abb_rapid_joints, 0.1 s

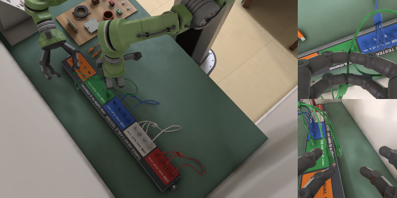R joints 19 15 38 29 95 -95 24, 657 -159 97, 42 81 -42, 89 -46 0, 87, tips 18 -46 146, 18 58 147, -18 28 147, -18 -28 146. L joints -20 18 44 49 132 134 24, 591 7 143, 8 -7 -99, 59 81 0, 0, tips 18 8 131, 18 -5 131, -18 -6 131, -18 7 131. Torso joints 735. Base. Camera 856 308 980, -32 -17 -93, -61 79 6
T_ROB_R: MoveAbsJ [19.2,15.3,37.6,28.6,94.6,-94.5,23.6], vmax, fine, tool0;
T_ROB_R: g_MoveTo 87.2;
T_ROB_R: Set_thumb [18.3,-45.7,146.2];
T_ROB_R: Set_index [18.4,57.5,146.6];
T_ROB_R: Set_middle [-18.4,28.1,146.8];
T_ROB_R: Set_ring [-18.4,-28.1,146.5];
T_ROB_L: MoveAbsJ [-19.5,18.4,44.0,49.4,132.4,134.0,24.4], vmax, fine, tool0;
T_ROB_L: g_MoveTo 0.0;
T_ROB_L: Set_thumb [18.0,8.2,131.3];
T_ROB_L: Set_index [18.4,-5.1,131.5];
T_ROB_L: Set_middle [-18.4,-6.4,131.3];
T_ROB_L: Set_ring [-18.4,6.8,131.2];
Set_torso [734.7];
Set_base [0.0,0.0,0.0];

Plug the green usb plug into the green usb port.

T_ROB_R: MoveAbsJ [19.1,15.2,37.6,28.6,94.6,-94.4,23.6], vmax, fine, tool0;
T_ROB_R: g_MoveTo 87.5;
T_ROB_R: Set_thumb [18.3,-45.8,146.2];
T_ROB_R: Set_index [18.4,57.8,146.6];
T_ROB_R: Set_middle [-18.4,28.7,146.0];
T_ROB_R: Set_ring [-18.4,-28.5,146.3];
T_ROB_L: MoveAbsJ [-19.5,18.2,44.1,49.5,132.4,134.0,24.4], vmax, fine, tool0;
T_ROB_L: Set_thumb [18.1,-6.5,120.5];
T_ROB_L: Set_index [18.4,16.7,114.6];
T_ROB_L: Set_middle [-18.4,15.7,114.7];
T_ROB_L: Set_ring [-18.4,-13.9,115.6];
Set_base [0.1,0.0,0.0];
